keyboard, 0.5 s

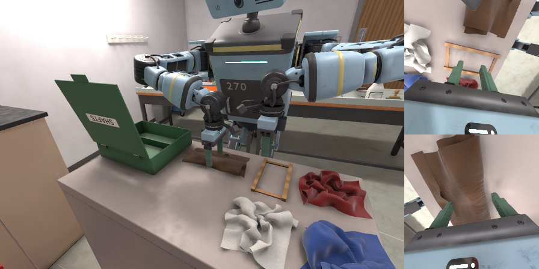R 30 384 594, 0 100 0, -47 0 -88, 88. L 191 312 511, 0 100 0, 48 0 88, 38. Base. Camera 420, -2 44 90, 100 5 0

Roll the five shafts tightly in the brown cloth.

R> f19
